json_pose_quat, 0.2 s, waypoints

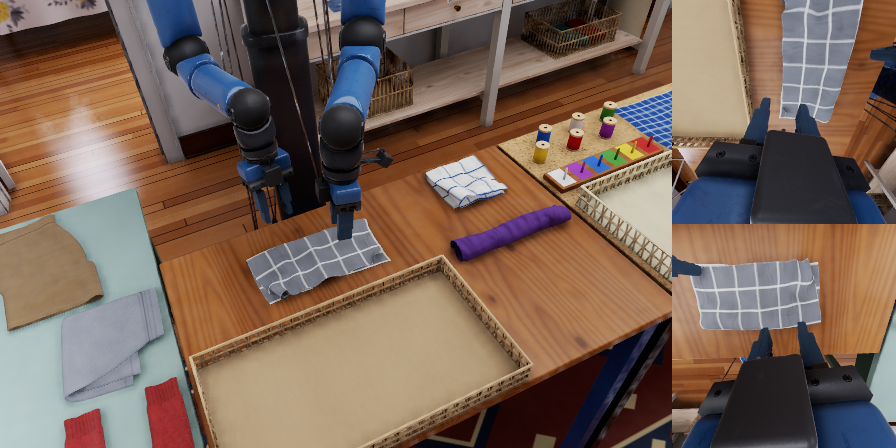R 427 -66 140, 22 6 -97, 38 -92 3, 39. L 508 56 147, 2 -7 -100, -100 -9 -1, 38. Base. Camera 1243 -28 872, -71 7 -70, 17 98 -7
{"right": {"position": [0.427, -0.066, 0.140], "rotation": [0.006, -0.974, -0.195, -0.113], "gripper": 0.039}, "left": {"position": [0.508, 0.056, 0.147], "rotation": [0.020, 0.737, -0.675, 0.032], "gripper": 0.038}, "base": [0.000, 0.000, 0.000]}

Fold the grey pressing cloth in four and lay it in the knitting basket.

{"right": {"position": [0.423, -0.061, 0.142], "rotation": [0.007, -0.976, -0.187, -0.114]}, "left": {"position": [0.509, 0.051, 0.148], "rotation": [0.016, 0.685, -0.728, 0.030]}}
